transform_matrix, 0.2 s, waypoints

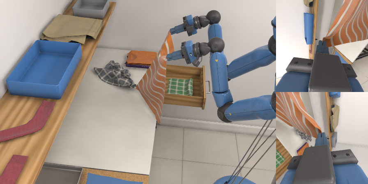R 612 -320 1240, 90 19 -40, 39 9 92, 2. L 575 -61 1240, 91 6 -41, -41 -3 -91, 2. Base. Camera 368 1289 2083, 20 -76 -62, -96 -27 2
right matrix: -0.209 0.392 0.896 0.612 0.978 0.087 0.190 -0.320 -0.004 0.916 -0.402 1.240; gripper: 0.002
left matrix: 0.071 -0.406 0.911 0.575 -0.997 -0.030 0.064 -0.061 0.001 -0.913 -0.407 1.240; gripper: 0.002
base: 0.000 0.000 0.000

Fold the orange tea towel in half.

right matrix: -0.209 0.400 0.892 0.616 0.978 0.089 0.189 -0.323 -0.004 0.912 -0.410 1.230; gripper: 0.000
left matrix: 0.071 -0.414 0.907 0.578 -0.997 -0.032 0.063 -0.064 0.002 -0.910 -0.415 1.229; gripper: 0.000
